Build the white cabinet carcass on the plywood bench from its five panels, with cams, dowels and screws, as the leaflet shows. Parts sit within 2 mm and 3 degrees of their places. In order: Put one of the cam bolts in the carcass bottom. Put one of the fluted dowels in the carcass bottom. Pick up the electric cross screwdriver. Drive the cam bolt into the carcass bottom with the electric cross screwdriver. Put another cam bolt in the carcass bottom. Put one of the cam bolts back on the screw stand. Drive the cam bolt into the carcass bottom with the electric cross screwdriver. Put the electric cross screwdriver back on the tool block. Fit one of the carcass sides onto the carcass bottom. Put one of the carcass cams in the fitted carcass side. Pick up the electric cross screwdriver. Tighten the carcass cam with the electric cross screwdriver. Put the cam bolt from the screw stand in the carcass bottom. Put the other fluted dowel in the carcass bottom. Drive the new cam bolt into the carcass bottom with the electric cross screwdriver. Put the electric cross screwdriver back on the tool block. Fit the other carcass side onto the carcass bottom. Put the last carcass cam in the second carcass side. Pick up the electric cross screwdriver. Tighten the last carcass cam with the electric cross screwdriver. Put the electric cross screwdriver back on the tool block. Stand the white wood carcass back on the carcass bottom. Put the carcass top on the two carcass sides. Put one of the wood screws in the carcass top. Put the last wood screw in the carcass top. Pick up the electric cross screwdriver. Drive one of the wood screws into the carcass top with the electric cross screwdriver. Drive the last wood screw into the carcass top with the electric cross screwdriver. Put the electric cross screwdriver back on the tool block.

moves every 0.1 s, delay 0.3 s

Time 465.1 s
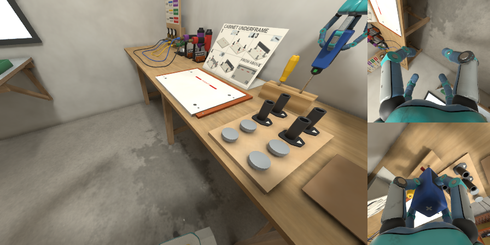C541 R622521365502600500419501442035t500477621i524500622m500525622r476500622e627471292 L406489294510582556512555418070t500542623i541500623m500458623r458500623e361449203 E485542

hold
hold
R500505499e500499500
R500512499
R501518499
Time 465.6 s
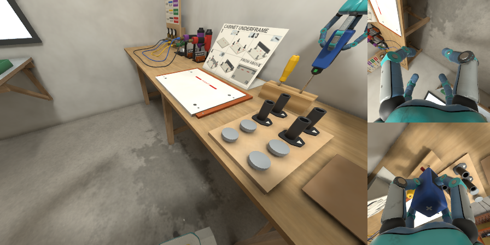C541 R622521364502600500419501442035t500477621i524500622m500525622r476500622e627471292 L406489294510582556512555418070t500542623i541500623m500458623r458500623e361449203 E485542

R501521499
R500518499
R500513499
R500508499500500499500
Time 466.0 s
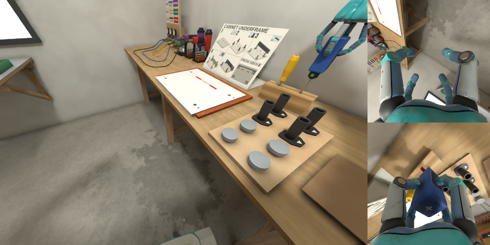C541 R622527364502600500419501442035t500477621i524500622m500525622r476500622e627472292 L406489294510582557513555418070t500542623i541500623m500458623r458500623e361449203 E485542

R501504499
R501501498
hold
hold
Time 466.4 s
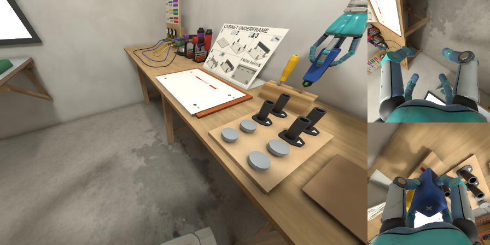C541 R622534365502600500419501442035t500477621i524500622m500525622r476500622e626476292 L406489294510582556512555418070t500542623i541500623m500458623r458500623e361449203 E485542

hold
R500498499t500522489i469500482m500467481r532500482
Rt500500499i499500500m500499500r501500500
Rt500499500i501500500m500501500r499500500
Rt500498500i502500500m500502500r498500500
